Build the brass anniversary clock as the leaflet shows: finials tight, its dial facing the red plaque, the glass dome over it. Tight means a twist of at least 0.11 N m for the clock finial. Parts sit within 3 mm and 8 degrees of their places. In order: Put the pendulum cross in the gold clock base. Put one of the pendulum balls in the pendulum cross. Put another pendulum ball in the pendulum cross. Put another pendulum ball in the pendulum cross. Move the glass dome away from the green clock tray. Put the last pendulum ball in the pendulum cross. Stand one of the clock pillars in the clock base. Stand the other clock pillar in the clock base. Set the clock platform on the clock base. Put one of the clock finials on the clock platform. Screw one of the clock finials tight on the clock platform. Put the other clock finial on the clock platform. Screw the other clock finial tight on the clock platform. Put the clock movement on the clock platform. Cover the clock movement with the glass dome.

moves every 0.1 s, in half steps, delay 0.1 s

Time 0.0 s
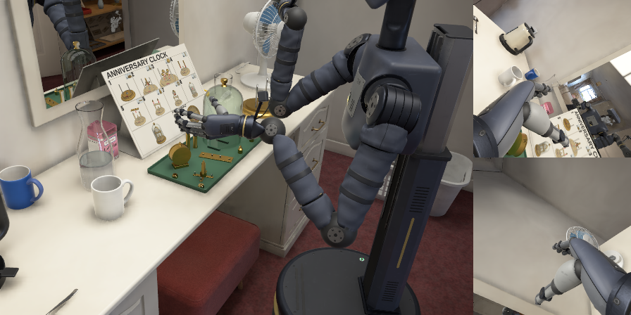C531 R527573663420486559559500580096t515488623i521606624m504606625r487607622l472604602e547661619 L476627533434488574575489565096t515512623i521394624m504394625r487393622l472396602e573684475

hold
R500496500 L500496500
R500486500e500486500 L500484500e500486500
R500470500e502470500 L500470500e502468500
R502458500e500458500 L502456500e500458500
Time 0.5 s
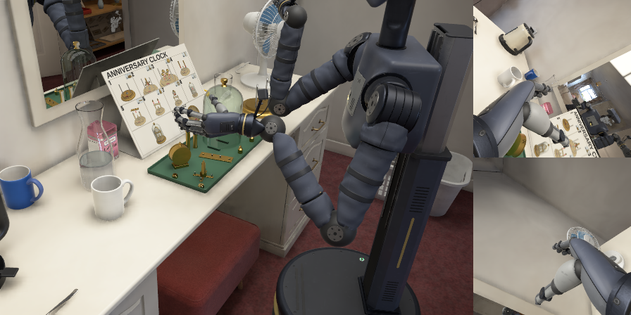C531 R526569663420486559559500580096t515488623i521606624m504606625r487607622l472604602e546657619 L476624533434488574575489565096t515512623i521394624m504394625r487393622l472396602e573680475

R502448500e492450499 L502448500e494456501
R500450500e492450499 L500450500e494456501
R498454500e496454500 L498454500e496458500
R500458500e500458500 L500460500e500458500
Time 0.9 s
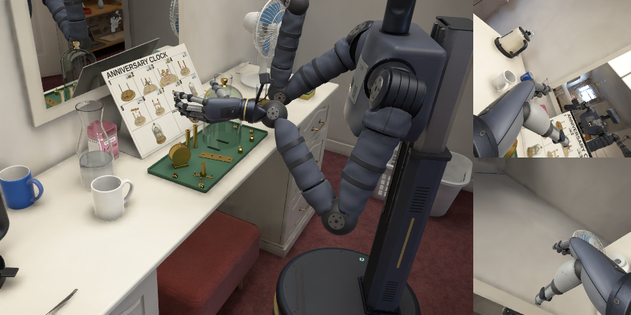C531 R526557664420486559559500580096t515488623i521606624m504606625r487607622l472604602e545646619 L476612533434488575575489565096t515512623i521394624m504394625r487393622l472396602e572671476

R502460500e502460500 L502460500e502458500
R502458498e502460500 L502460500e502458500
R500458500e500458500 L500458500e500458500
R500458500e500458500 L500458500e500458500
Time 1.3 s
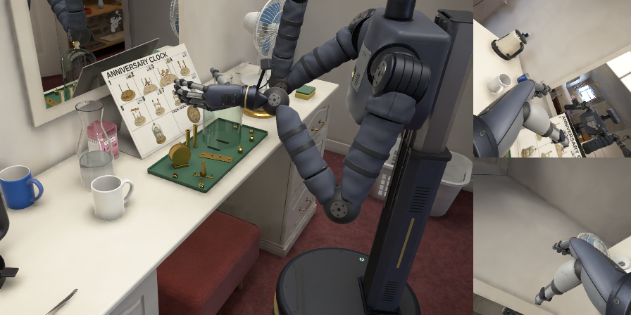C531 R527548664420486559559500580096t515488623i521606624m504606625r487607622l472604602e545637619 L476603533434488575575489565096t515512623i521394624m504394625r487393622l472396602e572662476

R500460500e500460500 L500458500e500458500
R500464500e506464501 L500464500e504460498
R500476500e512478499 L500476500e512466499
hold
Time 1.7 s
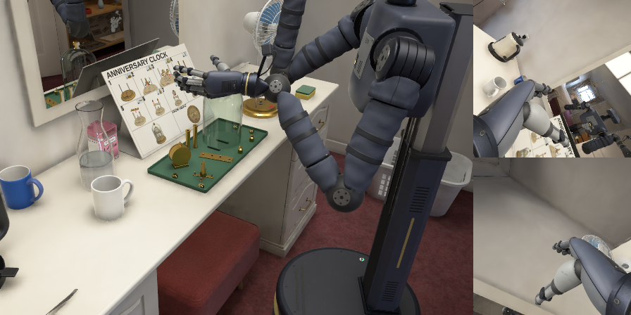C531 R527542663420486559559500580096t515488623i521606624m504606625r487607622l472604602e546630619 L476597533434488575575489565096t515512623i521394624m504394625r487393622l472396602e573653475

hold
hold
hold
hold
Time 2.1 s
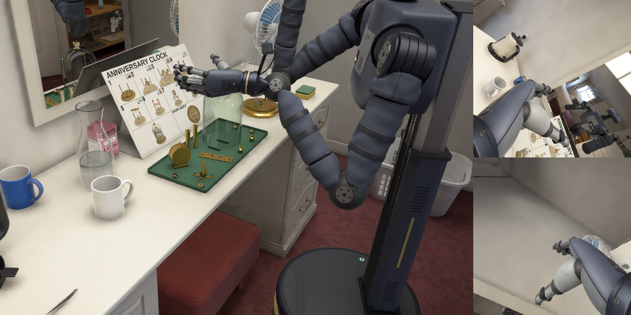C531 R526542663420486559559500580096t515488623i521606624m504606625r487607622l472604602e547630619 L476597533434488575575489565096t515512623i521394624m504394625r487393622l472396602e573653476

hold
Ri499500500m500492500r500498500
Ri497500500m500470494r500475500l501490505
Ri495500500m501447474r501445484l504460505
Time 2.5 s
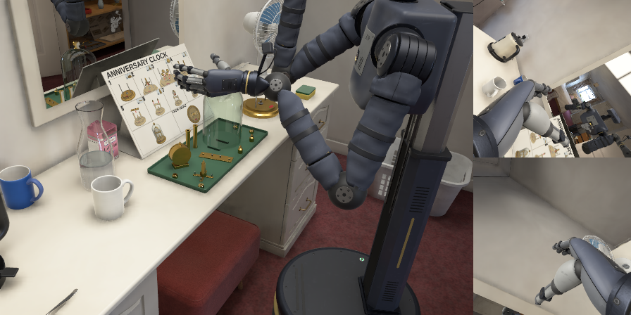C531 R527542663420486559559500580096t515488623i520606624m504595625r487600622l472603603e547630619 L476596533434488575575489565096t515512623i521394624m504394625r487393622l472396602e573653476

Ri495500500m502448453r502440459l507438484
Rm502469457r502461446l506447457
Rr502487461l503475456
Rl500497472
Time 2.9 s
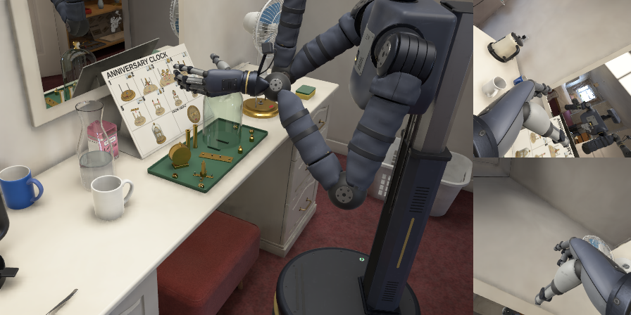C531 R527542663420486559559500580072t515488623i515605624m506544577r490540571l479538570e547630619 L476596533434488575575489565096t515512623i521394624m504394625r487393622l472396602e573653476

Rm500500498r500500496l500500493
Rm500500499l501500498
Rr500500499l501500498
Rl501500498
hold
Rl500501499
Rl500501499
hold
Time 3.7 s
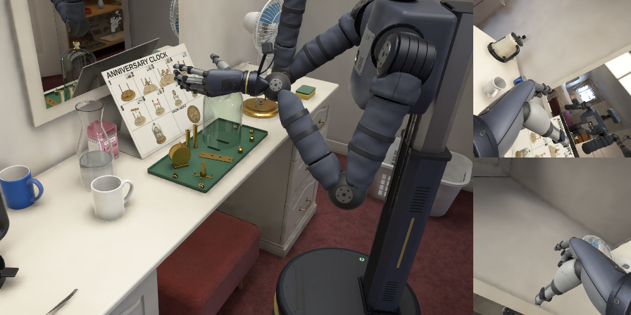C531 R527542663420486559559500580072t515488623i515605624m506544575r490540566l479539560e547630619 L476596533434488575575489565096t515512623i521394624m504394625r487393622l472396602e573653476

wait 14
R485506487t500505502i500489502e509506511 L494500479500496500500
R468516473t500512502i500483502e516510521 L488500457500490500500
R457526462498496498500t500511501i500484501e518512528 L485500437500484500500
R452536452495490494500t500512500i500489500e513512509 L483500422500482500500
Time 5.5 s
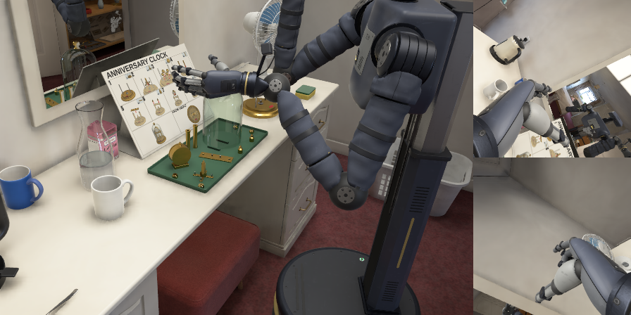C531 R522544660420486559559500581057t515496625i515592626m506544575r490540566l479539560e549632622 L474596527431488571572489568096t515512623i521394624m504394625r487393622l472396602e574653473

R451544442493486489500t500509500i500489500e512518479 L484500410500478500500
R452550430493484487500t500511500i500488500e514524457 L484500400500476500500
R458556424493482487500t500511500i500489500e518528451 L489500393500474500500
R466558423493480487500t500510500i500488500e522530452 L493500393500474500500
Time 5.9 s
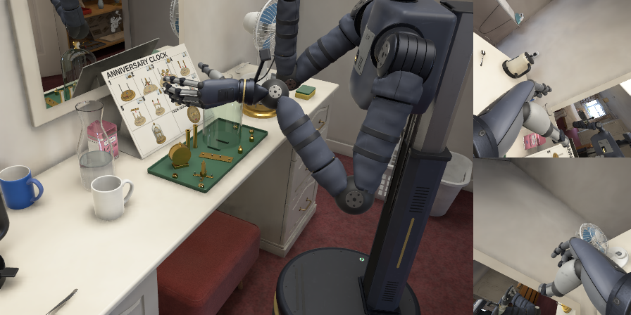C531 R510556644413496549549500587035t515510625i515576626m506544575r490540566l479539560e553637615 L470597503419489557558490581096t515512623i521394624m504394625r487393622l472396602e577652467

R472560423493480485500t500510500i500494500e526528454 L501498394500474500500
R476562424493478483500t500509500i500494500e530526454 L505498396500474500500
R477562422494478481500t500510500i500496500e529524462 L509498394500474500500
R477562422494476481500t500502499i500494499e524518478 L513502395502474500500
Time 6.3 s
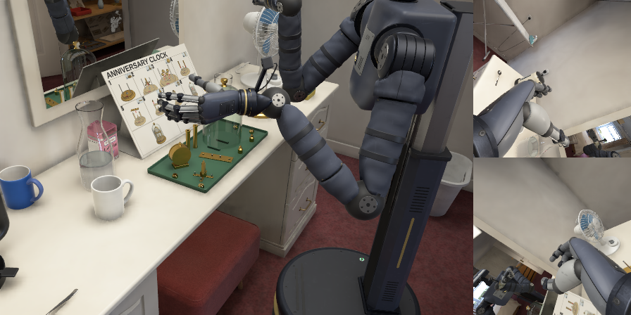C531 R504570626407509535535500594020t515521625i515568626m506543575r490540566l479539560e559642606 L470596479409489541542490590096t515512623i521394624m504394625r487393622l472396602e582651462

R476562424494476481500t501513497i502483496m500500497r500500498l500500498e521514492 L519500395502474500500
R476564426494476479500t500502499i500498499m500500499r499500500l500499500e523514490 L523500398500474500500
R474566428496474480500t501511498i501492498m500500498r500500499l500500499e523514494 L529498398500474500500
R474568428496474480500t499498501i498509502m500500502r500500501l500500501e523514494 L535500399500474500500
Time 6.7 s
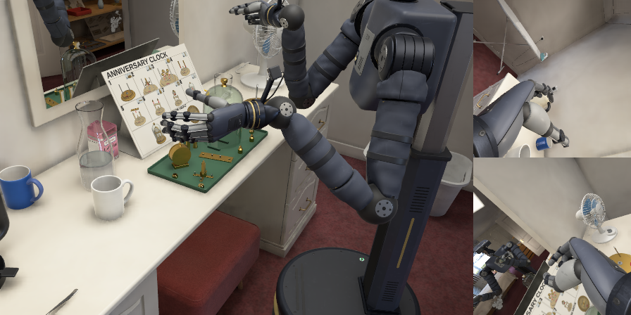C531 R499583611404522519520500598008t516529623i516559624m506543573r490540565l479539559e564646604 L474596459404488525526489596096t515512623i521394624m504394625r487393622l472396602e588650458

R472568429498474478500e518512500 L539500401500474500500
R470568431498474478500e516510497 L542500405500474500500
R470570433500474478500e516510495 L544500409500476500500
R472568431500474478500e512506499 L545498418500476502500
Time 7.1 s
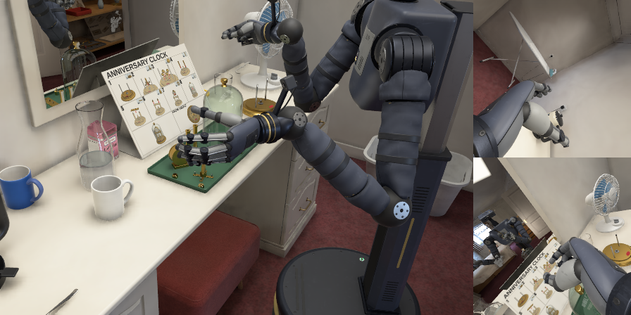C531 R492601593408539499499500600012t515527624i515566625m506544575r490540566l478539560e568648603 L484596434401489505506489599096t515512623i521394624m504394625r487393622l472396602e596649455

R472568429502474478500i500501500e510504497 L544500427500478502500
R472570431502474478500e506502501 L539500441500482500500
R474570432502474480500e504502500 L530500454500486500500
R474570432504474480500e502502498 L523500466500490500500
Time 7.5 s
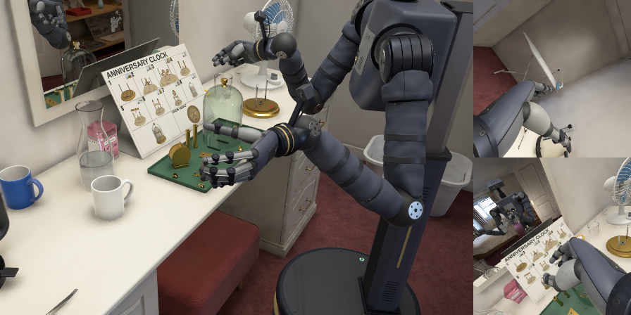C531 R486617577417553483480500598013t515527624i515566625m506544575r490540566l478539560e569649603 L492596420401488492493490599096t515512623i521394624m504394625r487393622l472396602e600649455

R478574432506476480500e491496509 L514500481
R482576432506476482500e491496509 L504498494500498500500
R485578437506478482500
R489580439506478482500
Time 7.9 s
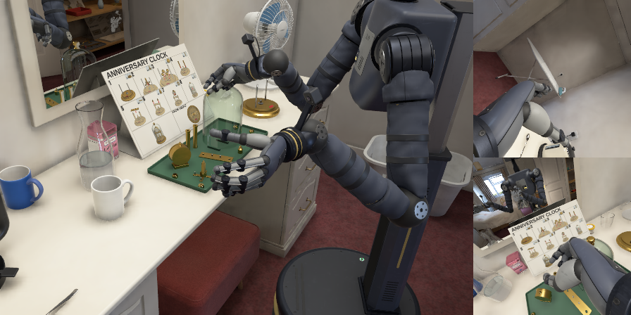C531 R483632564427563473465500594013t515527624i515566625m506544575r490540566l478539560e568649603 L494596417401488489490490599096t515512623i521394624m504394625r487393622l472396602e601649455

R495582443507478485500e510504495
R501586446507480487500e510504497
R506588452507482489500e512506495
R510586457505484488500e504502504
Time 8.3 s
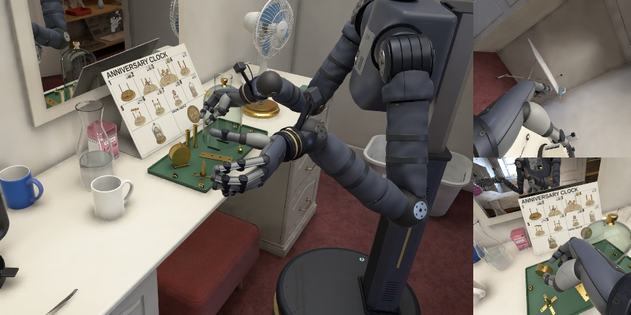C531 R482650551440573467452500587013t515527624i515566625m506544575r490540566l478539560e571650601 L494596418401488489490490599096t515512623i521394624m504394625r487393622l472396602e601649455

R511578465505488490500e495498514
R510568473504490494500e499500508
R514562477502494496500e510506501
R514552481500496496500
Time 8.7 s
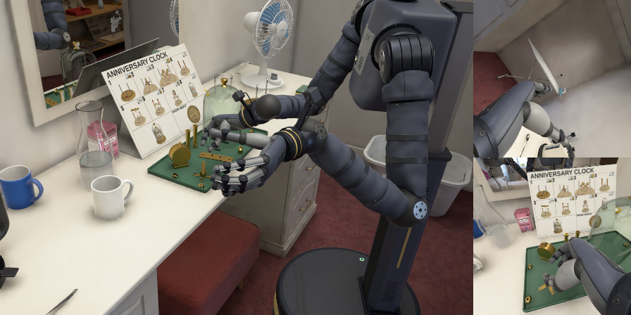C531 R485667544447577465444499583013t515527624i515566625m506544575r490540566l478539560e571650603 L494596418401488489490490599096t515512623i521394624m504394625r487393622l472396602e601649455

R509530489
R502510498
hold
hold
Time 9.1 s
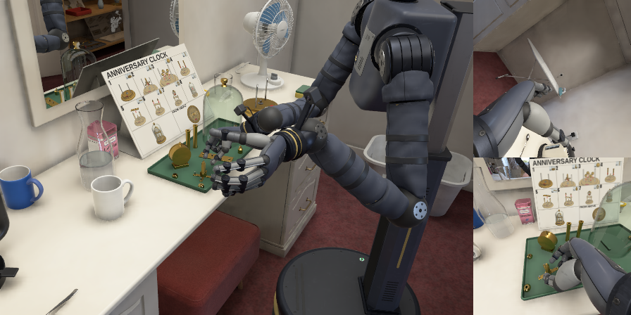C531 R486673542448578464443500582013t515527624i515566625m506544575r490540566l478539560e573651602 L494596418401488489490490599096t515512623i521394624m504394625r487393622l472396602e601649455

hold
R495514494
R487528489e484492497
R483534487e472486502
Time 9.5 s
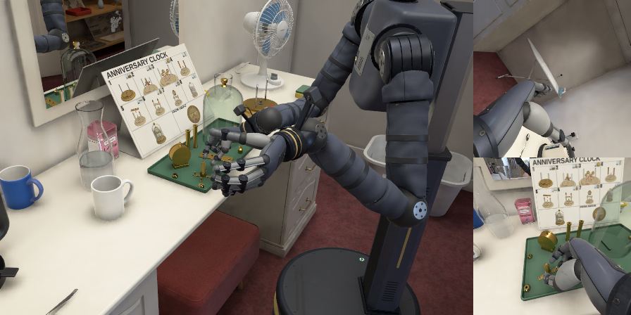C531 R486675541449578464443500582013t515527624i515567625m506544575r490540566l478539560e571650601 L494596418401488489490490599096t515512623i521394624m504394625r487393622l472396602e601649455

R481532486500498500500e468482503
R485526489e474486500
R491516493e482490498
R494508496500500500500e490494499
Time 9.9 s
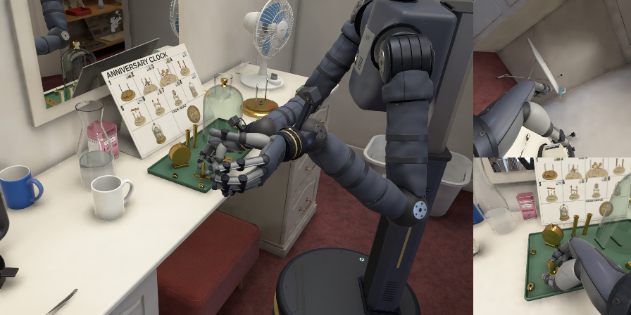C531 R482681538449578464443500582013t515527624i515567625m506544575r490540566l478539560e566647602 L494596418401488489490490599096t515512623i521394624m504394625r487393622l472396602e601649455

hold
R500502500
Rt500503500i500496500
Rt500504500i500495500
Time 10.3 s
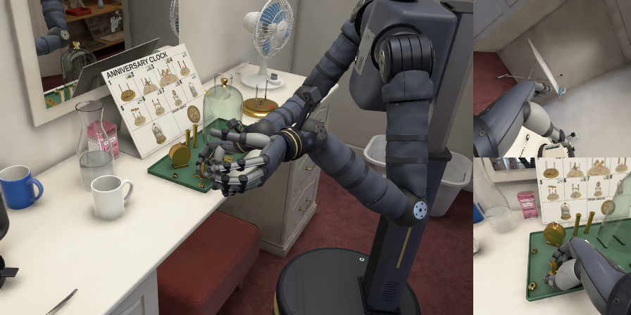C531 R481682538448578464443500582013t515527624i515567625m506544575r490540566l478539560e565647601 L494596418401488489490490599096t515512623i521394624m504394625r487393622l472396602e601649455

Ri500495500
Rt500503500i501495500
Rt500503500i501495500
Rt500503500i501494500
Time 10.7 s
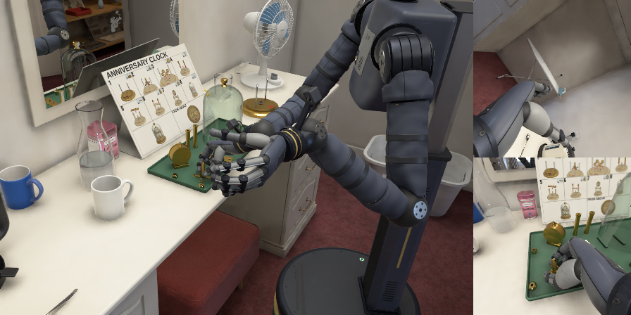C531 R481682538448578464443500582006t515531624i516561626m506543575r490540566l478539560e565647601 L494596418401488489490490599096t515512623i521394624m504394625r487393622l472396602e601649455

Rt500503501i500494500
Rt500503500
Rt500504500i500500499
Rt500505500
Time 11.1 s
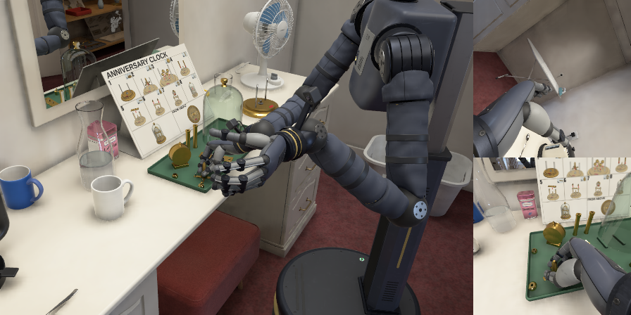C531 R481682538449578464443500582000t515535624i516555626m506543575r490540566l478539560e565647601 L494596418401488489490490599096t515512623i521394624m504394625r487393622l472396602e601649455

Ri500502500
Rt500504500
Rt500505500i500501501
Rt500505499i500496499m500500499
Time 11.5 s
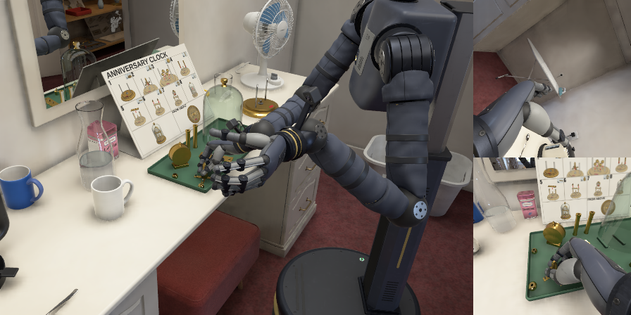C531 R481682538449578464443500582000t515540625i516557626m506543575r490540566l478539560e565647601 L494596418401488489490490599096t515512623i521394624m504394625r487393622l472396602e601649455

Rt500509497i501490497m500500497r500500497l501500497
hold
Rt500506498i501493498m500500497r500500497
Rt500503499i500496499m500500497r500500497l500500498
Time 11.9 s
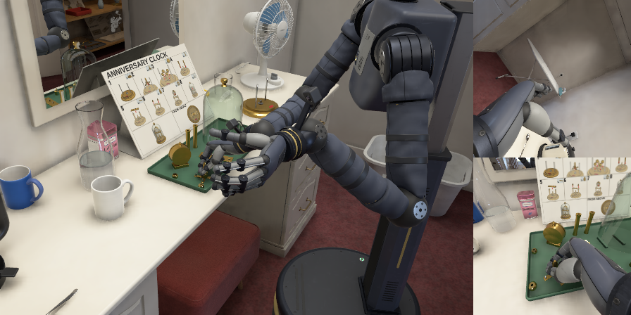C531 R481682538449578464443500582000t515543624i516554625m506544570r490540562l479539556e565647601 L494596418401488489490490599096t515512623i521394624m504394625r487393622l472396602e601649455

Rt500502499i500497499m500500497l500500498
Rt500505498i501495498m500500497r500501498l500501498
Rt501507497i502492497m500500497r500501498l500501498
Rt501508497m500500497r500501498l501501498
R500496500m500500497r500501497l500501498
R500492500m500500497l500501498
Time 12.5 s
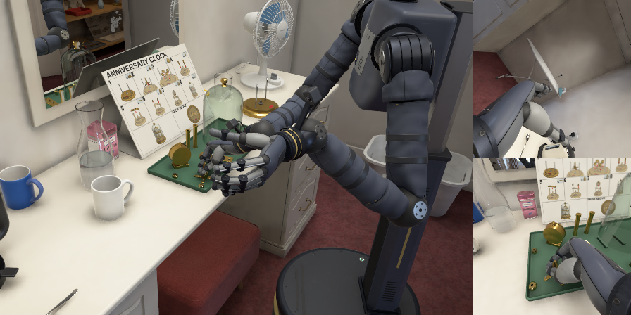C531 R481682538449578464443500582000t515543624i517554625m506544566r490541559l479541553e565647601 L494596418401488489490490599096t515512623i521394624m504394625r487393622l472396602e601649455

R500488500
R500484502m500501498r499501498l500501498
R500478502
R500476500
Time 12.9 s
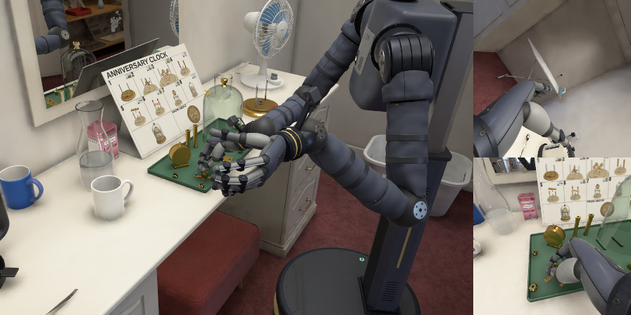C531 R481678538449578464443500582000t515543624i517554625m506545563r490542556l478542551e565646602 L494596418401488489490490599096t515512623i521394624m504394625r487393622l472396602e601649455

R500486500t501510497i501490497r500501499
Rt501512496i501488496
Rt501513495i501486494r500501500
Rt501516494i502484493
Ri503484493
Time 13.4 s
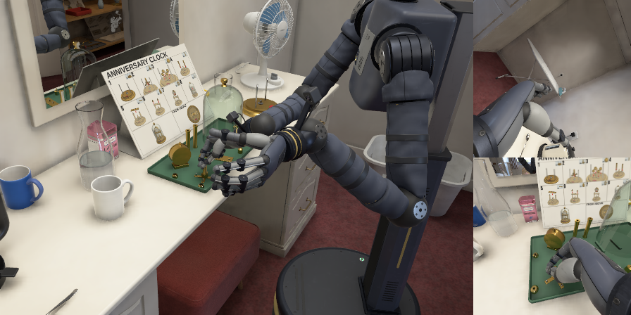C531 R481677538448578464443500582000t514544624i516553625m506545563r490543556l478542551e564646602 L494596418401488489490490599096t515512623i521394624m504394625r487393622l472396602e601649455

Rt502509496i502491496m500500502r500499502l500499501
Rt501494499i500504499m500497504r500499504l501498505
Rt501484500i499513500m500499506r500497507l500499506
Rt500484501i498513501r500498508l501498507
Rm500500504r500499505
Rm500500502r500500502
